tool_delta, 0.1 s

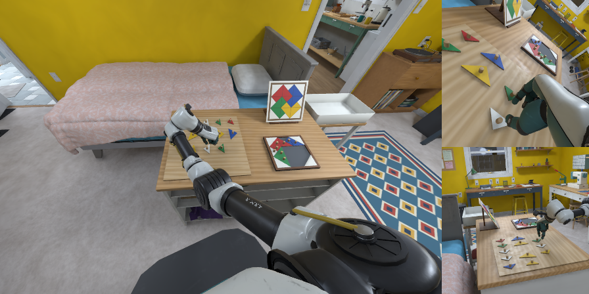R -40 565 519, -1 100 8, 98 -1 19, 12, tips 15 28 124, 15 66 126, 7 44 74, -9 40 66, -21 39 60. Base. Camera 636, 2 76 65, 100 -3 0

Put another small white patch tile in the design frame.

R503483514501499500499t500500500i500500500m500500500r500500499l500500500 B500500500
